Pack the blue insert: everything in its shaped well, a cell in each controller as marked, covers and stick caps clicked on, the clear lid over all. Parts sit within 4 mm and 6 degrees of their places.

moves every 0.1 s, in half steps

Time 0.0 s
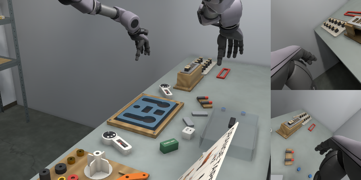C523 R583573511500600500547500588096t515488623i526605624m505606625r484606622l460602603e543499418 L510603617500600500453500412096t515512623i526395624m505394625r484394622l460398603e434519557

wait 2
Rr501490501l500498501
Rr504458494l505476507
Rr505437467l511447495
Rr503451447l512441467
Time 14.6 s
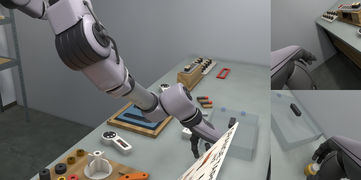C523 R556627435500600500600500503036t515522625i523572625m505572625r489540566l473537560e474533400 L468603583500600500453500412096t515512623i526395624m505394625r484394622l460398603e392519522

R500516500t500505500i500496500m500495500
Rt500504500i500496500m500495500
Rt500504500i500496500m500495500
Rt500505500i500496500m500495500
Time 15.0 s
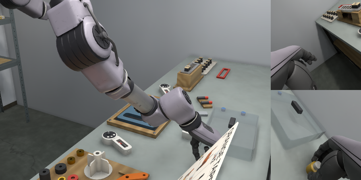C523 R556630436500600500600500503023t515528625i522566625m505565625r489540566l473537560e474534402 L468603583500600500453500412096t515512623i526395624m505394625r484394622l460398603e392519522

Rt500499500i500496500m500501500
Rt500504499i500499500m500498499
Rt501510497i500498499m500496498r500500498l500500498
Rt501512497i500497499m500494498r500500497
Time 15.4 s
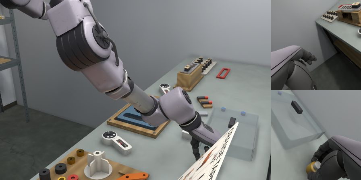C523 R556629435500600500600500503021t515529625i522565625m505565625r489540566l473537559e474533402 L467603583500600500453500412096t515512623i526395624m505394625r484394622l460398603e392519522

Ri500496498r500500497l500500497
R500498500i500495498r500500497
R500474502500494500500m500494498r500500497l500500498
R498446508500486500500t500511497i500495499r500500497l500500498
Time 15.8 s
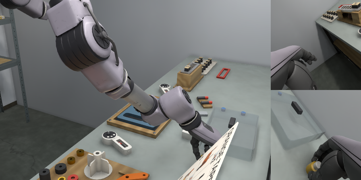C523 R556628436500600500600500505020t515530624i522565625m505564625r489540562l473537556e474533400 L467603583500600500453500412096t515512623i526395624m505394625r484394622l460398603e392519522

R484428528500478500500r500500497l500500498
R465424553500472500500m500494498r500501497l500500498
R449448579500468500500t501513497i500494499m500493498r500501497l500501498
R441478597500468500500t502514496m500492497l500501498
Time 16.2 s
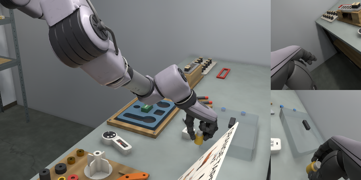C523 R550614445501600500597499523020t515530624i522565625m505565625r488541558l473538554e473527390 L468603583500600500453500412096t515512623i526395624m505394625r484394622l460398603e392519522

R434498609500468502500r500501498l500501498
R434500611502468502500i499493498
R436500607502468500500t501514496r500501499l500501499
R436500605500468500500
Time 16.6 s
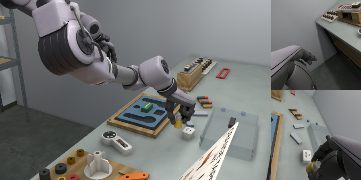C523 R538613465500600500591500542020t516530624i522565625m505564625r488542556l473539552e464536399 L468603583500600500453500412096t515512623i526395624m505394625r484394622l460398603e392519522

R434500607500468500500
R434500609500468500500
R436500607500468500500
R434500609500466502500
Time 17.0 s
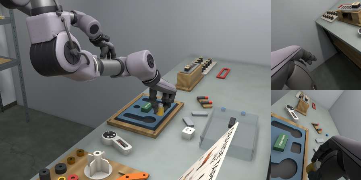C523 R524613487501600500579500562020t515530624i522565625m505564625r488543556l472539551e455543414 L467603583500600500453500412096t515512623i526395624m505394625r484394622l460398603e392519522

R434500607502466502500
R434500607502468500500
R438508601500468500500
R441518597500468500500
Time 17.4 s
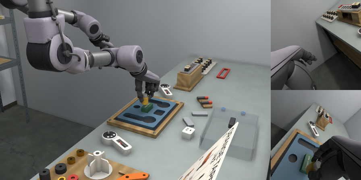C523 R509614512500600500560500580020t515530624i522565625m505564625r488543556l472539551e447545431 L467603583500600500453500412096t515512623i526395624m505394625r484394622l460398603e392519522

R457534571500474500500
R475546540500482500500
R492536512500490502500
R498516502
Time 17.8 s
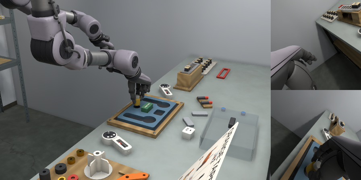C523 R503622522500600500547500588020t515530624i522565625m505564625r488543556l472539551e446545441 L467603583500600500453500412096t515512623i526395624m505394625r484394622l460398603e392519522

hold
hold
hold
R500504496502500498500
R500508496
